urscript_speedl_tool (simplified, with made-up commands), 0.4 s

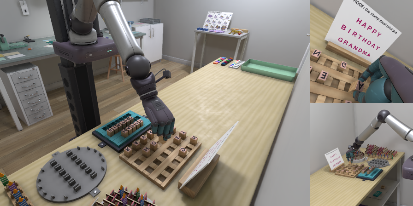R 35 408 478, 0 100 0, 63 0 -78, 6, tips 15 31 124, 16 61 125, 7 44 64, -10 41 57, -22 41 52. Camera 503, 1 51 86, 100 -2 0

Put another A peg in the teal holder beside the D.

speedl(in_tool([0.001, -0.103, 0.001, 0.00, 0.01, 1.39]), a=5)
rq_move(255)
set_thumb([0.000, 0.000, 0.000])
set_index([0.000, 0.000, 0.000])
set_middle([0.000, 0.003, -0.004])
set_ring([0.000, 0.002, -0.002])
set_little([-0.001, 0.003, -0.003])
